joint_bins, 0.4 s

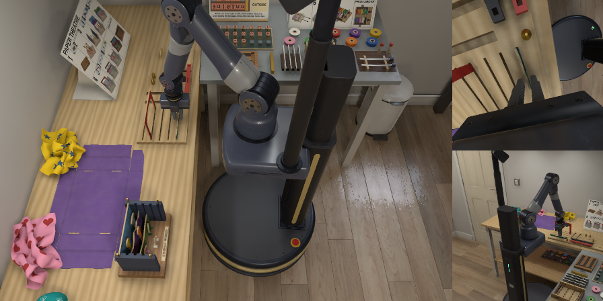R joints 20 50 112 0 19 -114, 375 -117 41, -1 0 -100, -100 -6 1, 16. Torso joints 579. Base. Camera 104 876 1293, 4 -56 -83, -100 -7 0

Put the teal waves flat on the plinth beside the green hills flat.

128 132 127 128 125 128 37 128 128 128 128
